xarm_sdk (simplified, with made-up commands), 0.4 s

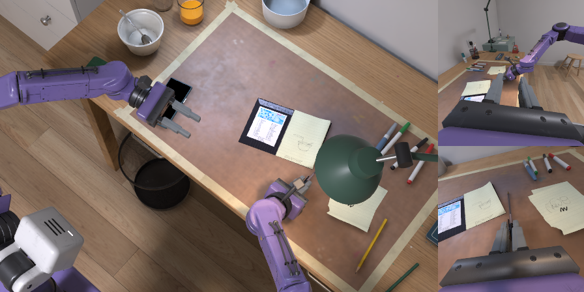R 683 -166 19, 83 0 -55, 0 -100 0, 12. L 550 93 231, 17 -97 -19, -97 -13 -21, 34. Camera 63 -437 1605, 32 29 -90, 65 -76 -2
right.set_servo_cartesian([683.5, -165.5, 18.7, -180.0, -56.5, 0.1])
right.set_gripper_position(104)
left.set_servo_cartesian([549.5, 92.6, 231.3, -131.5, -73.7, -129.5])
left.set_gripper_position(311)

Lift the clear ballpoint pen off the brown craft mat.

right.set_servo_cartesian([679.6, -162.9, 51.3, -184.1, -58.0, 10.2])
right.set_gripper_position(1)
left.set_servo_cartesian([559.1, 71.2, 217.4, -130.1, -70.4, -132.8])
